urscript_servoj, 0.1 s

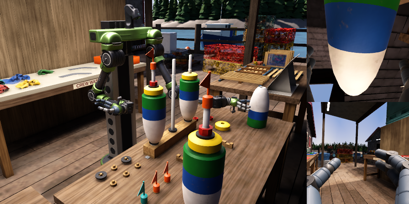R joints 1 -43 135 -102 -74 160, 173 -442 231, -39 -84 38, -87 47 13, 63, tips 0 -41 146, 12 39 146, -12 40 147. L joints 3 27 67 -86 -45 -5, 838 351 146, 99 14 0, -14 99 0, 126, tips 0 84 140, 12 -83 141, -12 -84 141. Torso joints 438. Base. Camera 1269 -1270 726, -59 73 -34, 78 63 -1
servoj([0.0088, -0.7420, 2.3553, -1.7812, -1.2898, 2.7999]) # right
rq_move(127) # right
set_thumb([0.000, -0.041, 0.146]) # right
set_index([0.012, 0.039, 0.146]) # right
set_middle([-0.012, 0.040, 0.147]) # right
servoj([0.0533, 0.4664, 1.1707, -1.5067, -0.7851, -0.0911]) # left
rq_move(0) # left
set_thumb([0.000, 0.084, 0.140]) # left
set_index([0.012, -0.083, 0.141]) # left
set_middle([-0.012, -0.084, 0.141]) # left
set_torso([0.438])
set_base([0.000, 0.000, 0.0000])

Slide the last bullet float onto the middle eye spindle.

rq_move(128) # right
set_index([0.012, 0.038, 0.146]) # right
servoj([0.0596, 0.5996, 0.9001, -1.6426, -0.7787, 0.1005]) # left
set_thumb([0.000, 0.080, 0.142]) # left
set_index([0.012, -0.079, 0.144]) # left
set_middle([-0.012, -0.079, 0.144]) # left
set_base([0.000, 0.000, 0.0001])
